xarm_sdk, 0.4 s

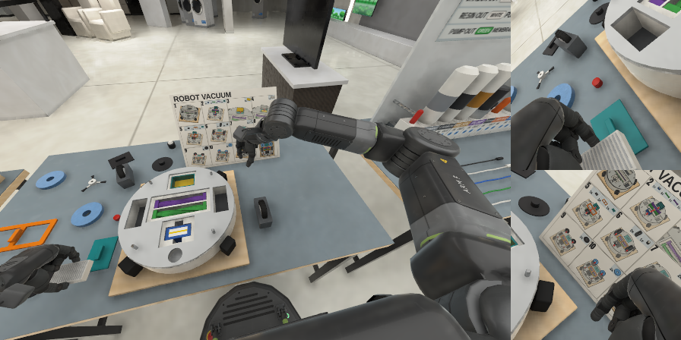R 501 -65 969, -7 14 -99, 92 40 -1, 19, tips 15 23 124, 15 70 126, 7 44 74, -10 40 66, -22 39 60. L 272 415 891, -1 1 -100, -100 0 1, 26, tips 15 -18 124, 15 -73 125, 6 -44 69, -9 -41 62, -21 -40 56. Base. Head -11 46. Camera 89 -15 1378, 65 -14 -75, -20 -98 1
right.set_servo_cartesian([501.3, -64.6, 969.2, -179.5, -8.9, 113.3])
right.set_gripper_position(166)
right.move_thumb(14.9, 23.2, 124.4)
right.move_index(15.0, 70.1, 125.5)
right.move_middle(6.5, 44.0, 74.3)
right.move_ring(-9.9, 40.2, 66.3)
right.move_little(-21.5, 39.0, 59.6)
left.set_servo_cartesian([272.1, 414.7, 890.5, 179.2, 0.6, -90.0])
left.set_gripper_position(226)
left.move_thumb(14.8, -17.9, 124.2)
left.move_index(15.1, -73.2, 125.3)
left.move_middle(6.1, -43.7, 68.8)
left.move_ring(-9.5, -40.5, 61.5)
left.move_little(-20.8, -40.0, 55.6)
base.move(0.0, 0.0, 0.0)
head.move(-11.5, 45.8)

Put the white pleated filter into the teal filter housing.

right.set_servo_cartesian([502.8, -64.4, 968.2, -179.4, -8.9, 113.3])
right.set_gripper_position(170)
right.move_thumb(14.9, 23.1, 124.4)
right.move_index(14.8, 69.9, 125.5)
right.move_middle(6.5, 44.0, 74.4)
right.move_ring(-9.9, 39.9, 66.5)
right.move_little(-21.0, 39.0, 59.0)
left.set_servo_cartesian([360.2, 364.9, 943.0, 177.7, 3.1, -89.8])
left.set_gripper_position(95)
left.move_thumb(16.2, -35.6, 120.5)
left.move_index(17.1, -55.8, 121.2)
left.move_middle(6.1, -43.8, 64.5)
left.move_ring(-10.0, -40.6, 58.2)
left.move_little(-20.8, -40.4, 52.6)
base.move(0.0, 0.1, 0.0)
